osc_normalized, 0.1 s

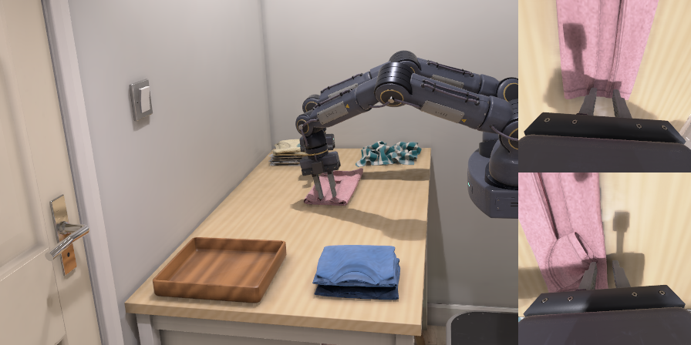R 655 -114 34, -4 0 -100, 100 0 -4, 29. L 588 123 32, -18 0 -98, -98 0 18, 30. Base. Camera 257 1844 634, 29 -91 -28, -96 -28 -8

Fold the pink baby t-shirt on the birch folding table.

[-0.004, 0.002, 0.021, 0.002, -0.028, 0.000, 0.48, 0.000, -0.002, 0.018, 0.001, -0.043, 0.001, 0.46, 0.000, 0.000, 0.000]
